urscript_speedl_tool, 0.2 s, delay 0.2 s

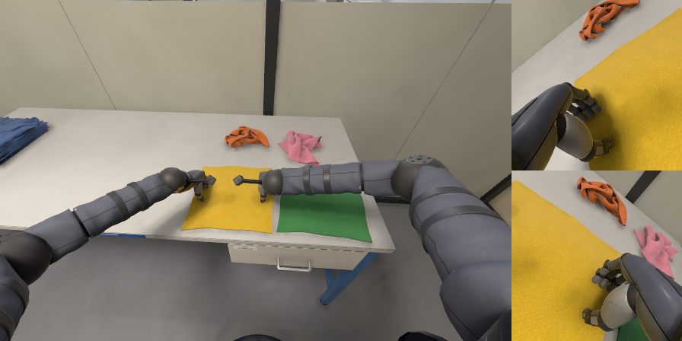R 24 609 488, -9 100 4, 3 -4 100, 43, tips 14 18 124, 21 76 125, 4 76 125, -12 75 122, -28 77 110. L -197 609 494, 8 100 4, -3 4 -100, 43, tips 15 -18 124, 21 -76 125, 4 -76 125, -13 -76 122, -28 -78 109. Base. Head -10 45. Camera 1427, 0 71 71, 100 0 0

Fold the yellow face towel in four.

speedl(in_tool([0.000, 0.000, 0.000, 0.00, 0.00, 0.00]), a=5) # right
rq_move(196) # right
set_thumb([-0.005, 0.006, -0.004]) # right
set_index([0.000, -0.007, -0.001]) # right
set_middle([0.000, -0.009, -0.002]) # right
set_ring([0.000, -0.012, 0.000]) # right
set_little([0.000, -0.013, 0.000]) # right
speedl(in_tool([0.000, 0.000, 0.000, 0.00, 0.00, 0.00]), a=5) # left
rq_move(211) # left
set_thumb([0.004, -0.021, 0.000]) # left
set_index([0.000, 0.018, -0.001]) # left
set_middle([0.000, 0.014, -0.001]) # left
set_ring([0.000, 0.013, 0.000]) # left
set_little([0.000, 0.013, 0.000]) # left
set_base([0.000, 0.000, 0.00])
set_head([0.00, 0.00])
